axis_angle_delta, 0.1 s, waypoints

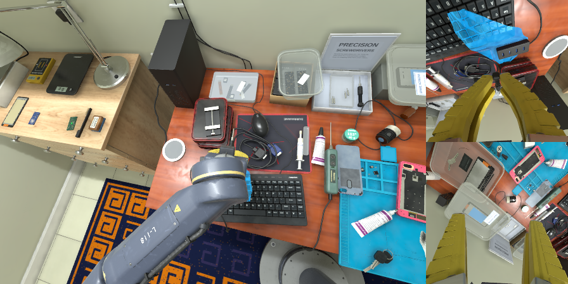R 517 -349 287, 0 0 -100, -15 99 0, 110. L 551 204 126, 43 -9 -90, 41 91 11, 10. Camera 388 185 665, 38 9 -92, -24 -95 -19

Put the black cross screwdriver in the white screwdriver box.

right position: -0.3 -1.1 0.1; rotation: -0.84 0.48 -0.27 0.3
left position: 0.1 -3.3 -0.1; rotation: -0.99 0.05 0.11 1.3; gripper: 0.0
